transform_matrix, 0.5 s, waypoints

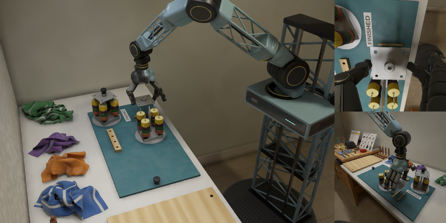R 490 -496 138, -1 0 -100, -97 22 2, 86, tips 0 -57 176, 30 98 175, 0 52 178, -30 96 176. Camera 1274 897 1104, -46 -70 -55, -83 55 0
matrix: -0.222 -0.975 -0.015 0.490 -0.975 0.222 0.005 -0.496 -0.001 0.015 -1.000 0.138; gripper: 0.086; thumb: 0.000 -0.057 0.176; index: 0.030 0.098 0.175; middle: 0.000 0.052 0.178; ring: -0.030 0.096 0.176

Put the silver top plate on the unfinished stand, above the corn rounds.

matrix: -0.218 -0.976 -0.020 0.521 -0.976 0.218 0.008 -0.411 -0.003 0.022 -1.000 0.206; gripper: 0.071; thumb: 0.000 -0.035 0.174; middle: 0.000 0.020 0.173; ring: -0.030 0.095 0.176
